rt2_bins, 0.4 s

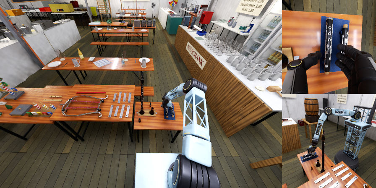R 852 -140 107, 22 -22 -95, -10 -97 20, 46, tips 0 -36 176, 30 34 178, 0 34 178, -30 33 178. Base. Camera 21 204 1210, 70 1 -71, 1 -100 0

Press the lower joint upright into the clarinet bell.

0 124 126 104 126 128 128 178 128 128 128 128 128 128 128 128 128 128 128 128 128 128 128
